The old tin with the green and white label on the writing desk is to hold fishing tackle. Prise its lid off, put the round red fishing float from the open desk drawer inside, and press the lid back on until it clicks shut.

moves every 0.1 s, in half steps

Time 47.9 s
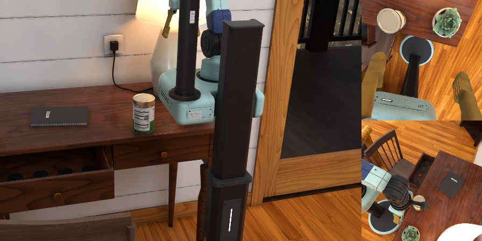C526 R505626679500600500595500532100e525558633

hold
R495516509504494501500
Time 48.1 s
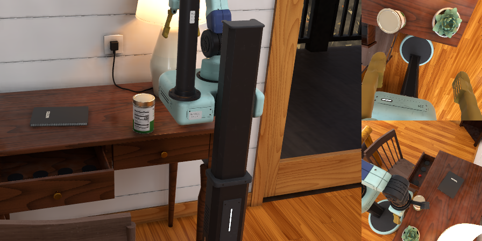C526 R505626679500600500595500532100e525558633

R489538522508486502500
R482562530513478504500
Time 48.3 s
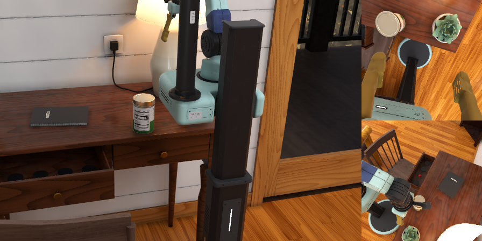C526 R503631682499600503592500538100e524559634

R479576535517474505500
R479580533519470506500
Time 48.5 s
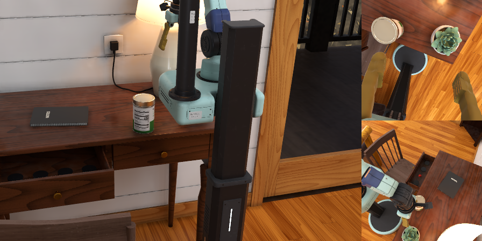C526 R501640685496600509588499547100e523560637

R483580528522468505500
R487576523522470503500
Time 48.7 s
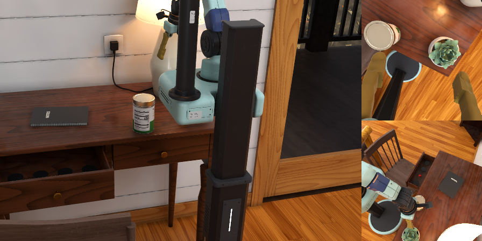C526 R499648688494599516582496557100e521562640

R490572518522470503500
R492568512523470501500
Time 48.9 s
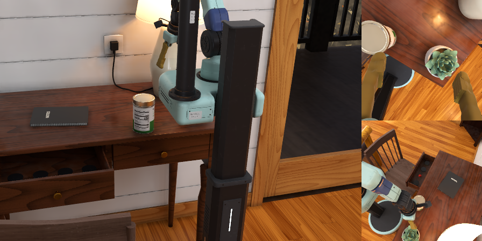C526 R498656690491597522576492565100e520564642

R492562506523470501500
R487556496522468505500
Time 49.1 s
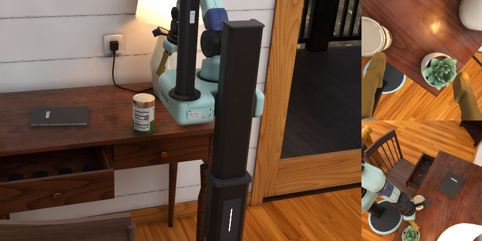C526 R497662690488595528568487572100e518565645

R485550489522468505500
R477542478516468509500
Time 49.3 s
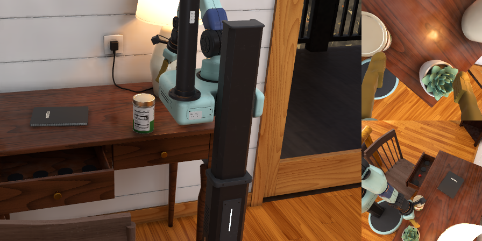C526 R496666689484593533562484577100e517567647

R464536462508468515500
R454530446499470523500
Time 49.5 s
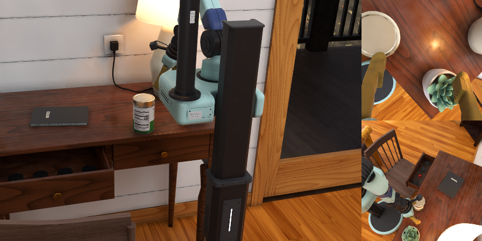C526 R491671685473591533551485585100e515569649

R453522437494474525500
R458514434488478524500
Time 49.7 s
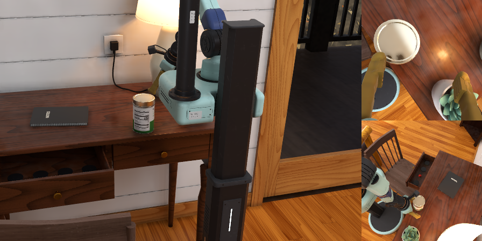C526 R487673680465589529546489588100e514571651

R466510441486482519500
R478506457490488514500
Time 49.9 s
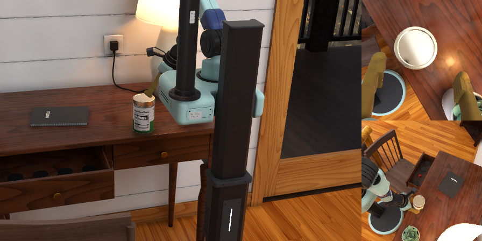C526 R483674672456587521540498592100e514572651

hold
R499500496497498503500
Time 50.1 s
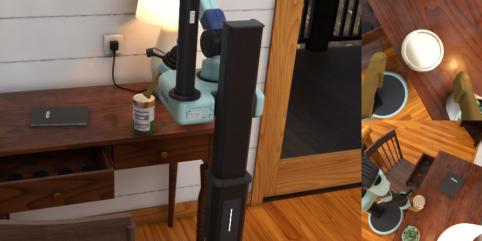C526 R482674671454587520539499592100e513573652

hold
hold
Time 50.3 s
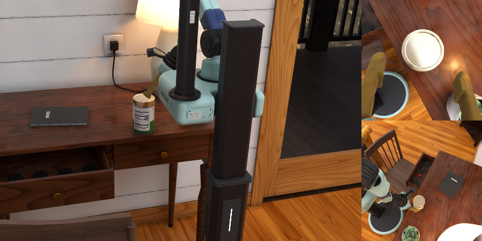C526 R482674671454587519538500592100e514573652

R493512502506500514500
R486524506513500527500
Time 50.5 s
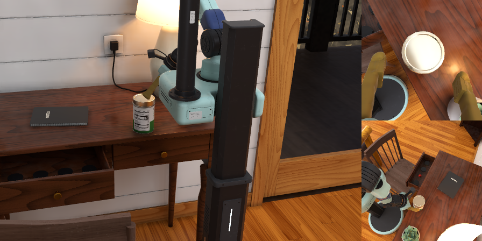C526 R481676671448583521538500592100e514574654

R484530510515500534500
R484530512516500536500
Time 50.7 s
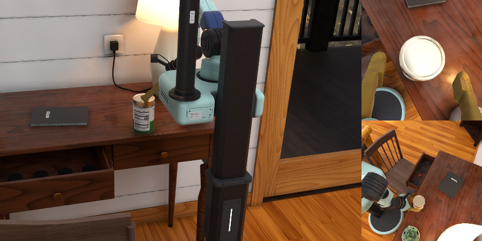C526 R479679672438574525538500593100e514582660

R482528509517500539500
R483528507517500539500
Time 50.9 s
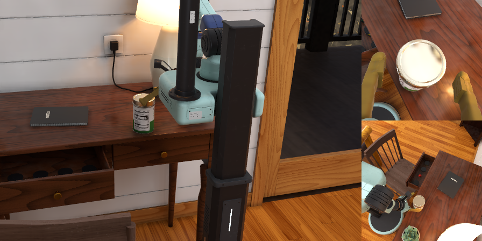C526 R477682673428563529538500593100e516592666

R483528507515500538500
R485530508516500536500
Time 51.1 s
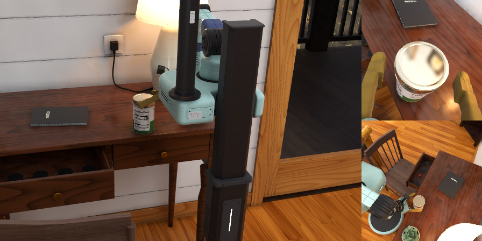C526 R475685674420551532538500593100e518604669

R485528508516500536500
R486528506516500536500
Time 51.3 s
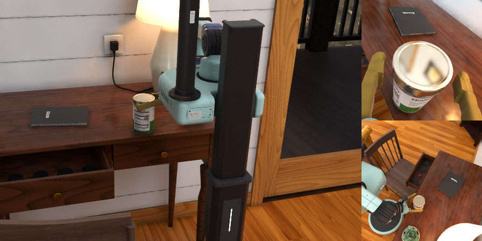C526 R474688675414538535538500593100e521615670

R488526505515500534500
R491522503512500529500
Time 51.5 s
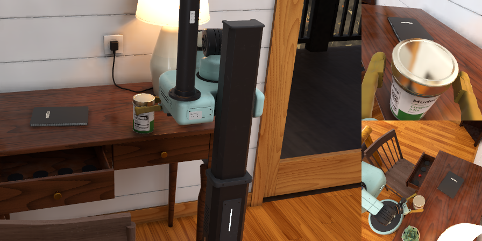C526 R473690675411528536538500593100e523625669

R493512502
R498504499503500505500
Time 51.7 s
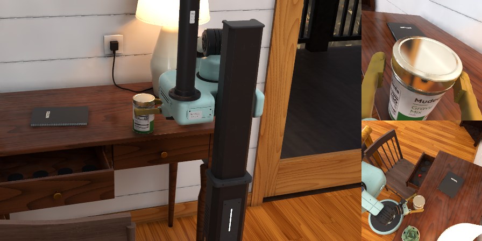C526 R472692675409521537538500593100e523630667

R500500500
hold
hold
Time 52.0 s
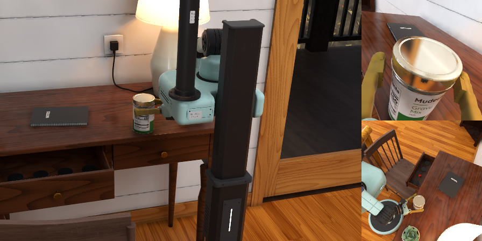C526 R472692675409520537538500593100e523631667

R500500500500502500466
hold
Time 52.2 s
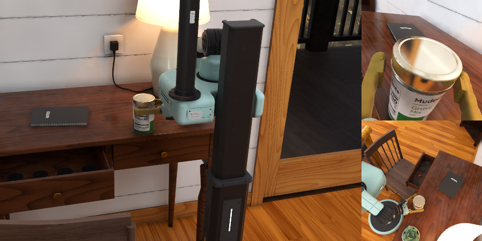C526 R472692675409520537538500592100e523631667

hold
hold
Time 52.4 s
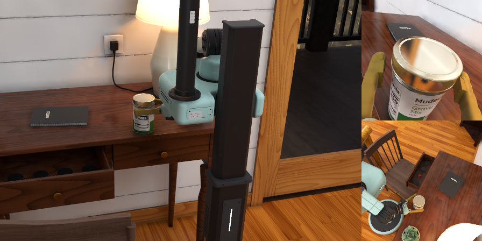C526 R472692675410520538539500592097e523631667

hold
hold
